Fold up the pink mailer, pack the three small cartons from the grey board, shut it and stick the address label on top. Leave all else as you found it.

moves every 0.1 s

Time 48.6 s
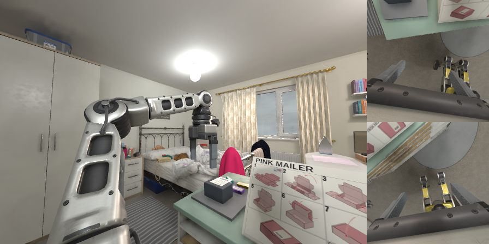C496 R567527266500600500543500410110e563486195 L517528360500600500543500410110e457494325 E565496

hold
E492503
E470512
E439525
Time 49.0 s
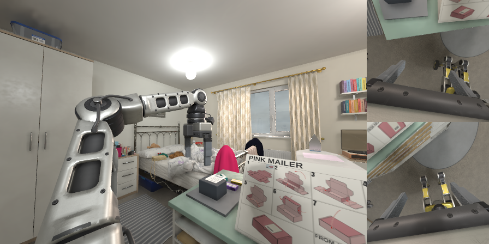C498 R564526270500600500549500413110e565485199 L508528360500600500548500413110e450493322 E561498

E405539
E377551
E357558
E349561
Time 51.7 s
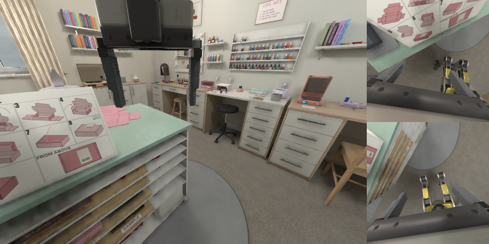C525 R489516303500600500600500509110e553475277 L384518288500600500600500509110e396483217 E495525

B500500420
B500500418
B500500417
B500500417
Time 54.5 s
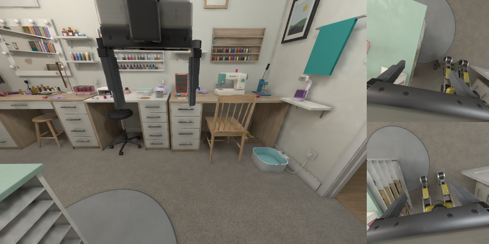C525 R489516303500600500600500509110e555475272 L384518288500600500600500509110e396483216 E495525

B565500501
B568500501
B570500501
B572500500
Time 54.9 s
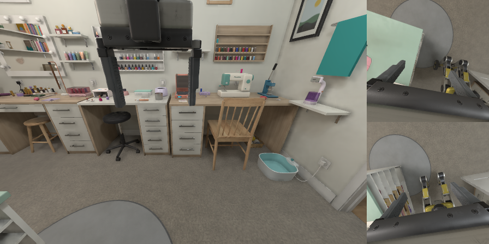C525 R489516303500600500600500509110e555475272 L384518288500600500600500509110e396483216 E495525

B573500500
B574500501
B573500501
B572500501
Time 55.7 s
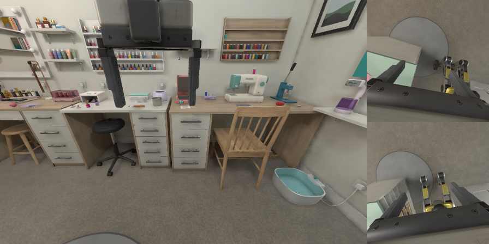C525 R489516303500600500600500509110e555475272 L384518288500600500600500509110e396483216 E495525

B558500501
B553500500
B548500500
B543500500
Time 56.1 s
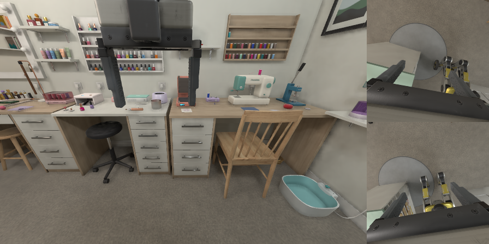C525 R489516303500600500600500509110e555475273 L384518288500600500600500509110e396483217 E495525

B537500501
B531500501
B524500500
B517500500
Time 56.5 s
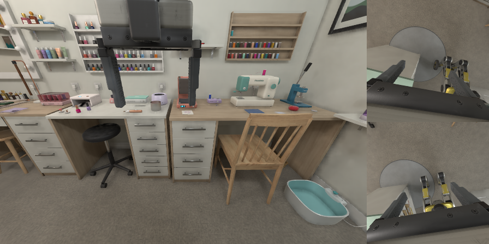C525 R489516303500600500600500509110e555475275 L384518288500600500600500509110e396483218 E495525

B511500500
hold
B504500504
B507500510
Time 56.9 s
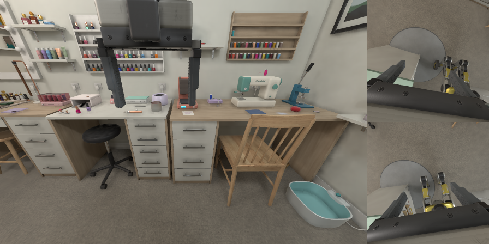C525 R489516303500600500600500509110e555475275 L384518288500600500600500509110e396483220 E495525

R499500500 B514501518
B520501525
L499500500 B526501532
B531501539
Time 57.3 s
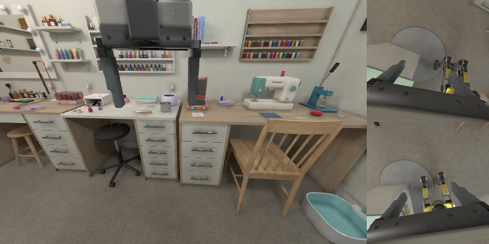C525 R489516303500600500600500509110e555475273 L384518288500600500600500509110e396483220 E495525

B535501545
L499501500 B540501551
B544502557
B548503562
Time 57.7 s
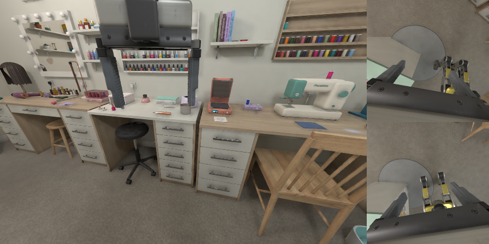C525 R489516303500600500600500509110e556475272 L384518288500600500600500509110e396483219 E495525

B552503566
R499500500 B556504571
L500500500 B558504575
B560504578
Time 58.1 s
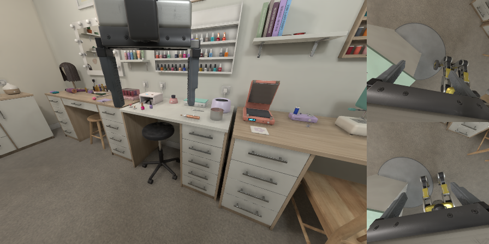C525 R489516303500600500600500509110e556475271 L384518287500600500600500509110e396483219 E495525

B562505580
B565505582
B566505584
B566505585
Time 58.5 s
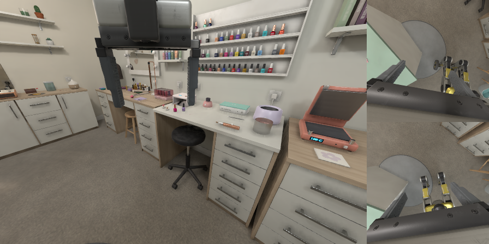C525 R489516303500600500600500509110e556475270 L384518287500600500600500509110e396483219 E495525

L500500499 B566505585
R499500500 B566505585
B565505584
B564505582
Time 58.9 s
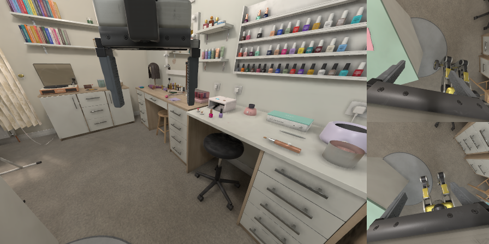C525 R489516303500600500600500509110e556475271 L384518287500600500600500509110e396483219 E495525

B562505580
B560505577
B557504574
B554503570
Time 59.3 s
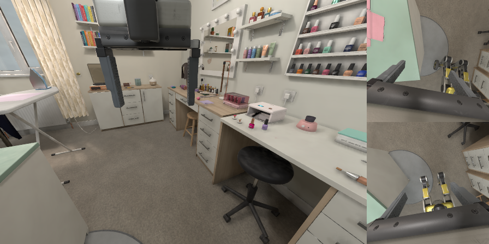C525 R489516303500600500600500509110e556475271 L384518287500600500600500509110e396483219 E495525

B551503565
L500500500 B547503560
B543502555
B538501549
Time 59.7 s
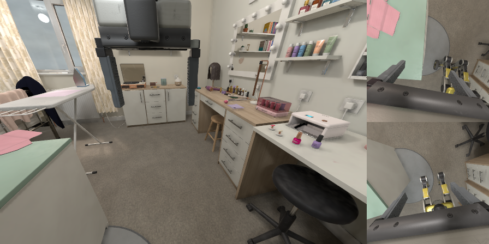C525 R489516303500600500600500509110e555475273 L384518287500600500600500509110e396483219 E495525

L501499500 B533501543
B529501537
L500500500 B524501530
R501500500 B518500523
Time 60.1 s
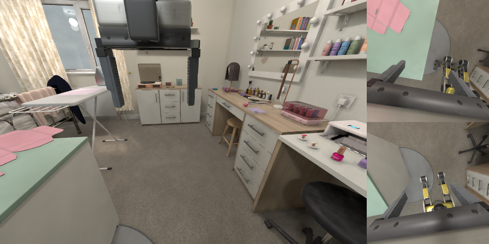C525 R489516303500600500600500509110e555475274 L384518288500600500600500509110e396483219 E495525

B512500516
L501499500 B507500509
B504500503
B509500500
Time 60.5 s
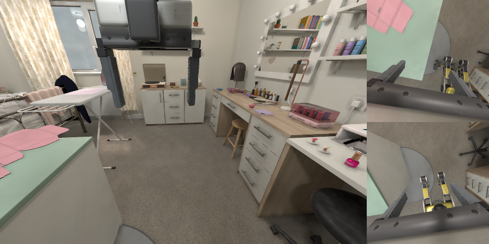C525 R489516303500600500600500509110e554475276 L384518288500600500600500509110e396483219 E495525

L500500500 B520500500
B533500500
R500501502 B544500501
B552500501
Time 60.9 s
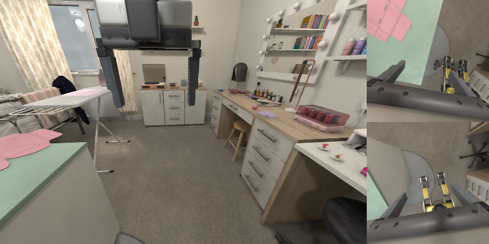C525 R489516303500600500600500509110e555475273 L384518288500600500600500509110e396483217 E495525

B559500501
B564500501
B566500501
B566500501
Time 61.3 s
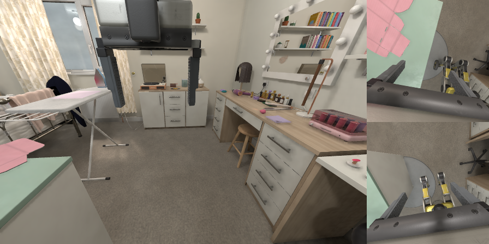C525 R489516303500600500600500509110e555475272 L384518288500600500600500509110e396483216 E495525

B565500500
B561500500
B555500501
B548500501
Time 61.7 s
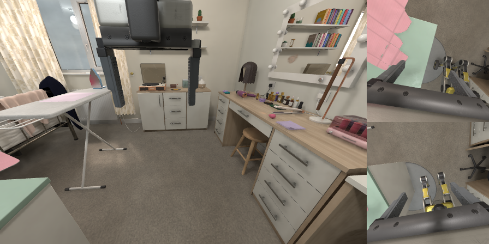C525 R489516303500600500600500509110e555475273 L384518288500600500600500509110e396483217 E495525

B539500501
B528500500
B516500500
hold
